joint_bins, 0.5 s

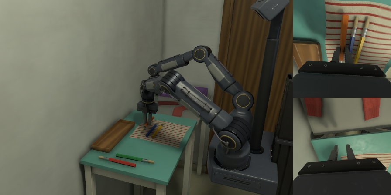R joints -4 48 -15 65 -10 66 -92, 599 -271 75, 0 0 -100, -100 0 0, 26. L joints -19 65 20 62 -38 70 -42, 553 -56 41, 0 1 -100, -100 -1 0, 16. Torso joints 474. Base. Camera 20 1272 744, 35 -87 -36, -92 -38 1

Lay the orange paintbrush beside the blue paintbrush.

128 128 128 128 128 128 128 60 129 129 127 130 127 125 129 23 128 128 128 128
